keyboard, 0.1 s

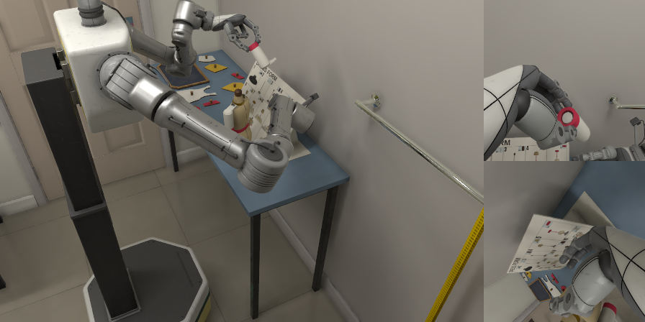R 125 811 1295, -45 -7 89, 33 91 24, 58, tips 13 14 134, 25 88 135, 7 88 135, -11 44 71. L 23 599 1325, 61 68 -41, -75 33 -57, 27, tips 15 -30 134, 26 -73 135, 7 -73 135, -11 -46 60. Base. Camera 1916, -1 64 77, 100 1 0

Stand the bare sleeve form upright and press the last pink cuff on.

R> a1 r7 w17 i1 q1 j4 L> r2 w19 e2 l4 x15
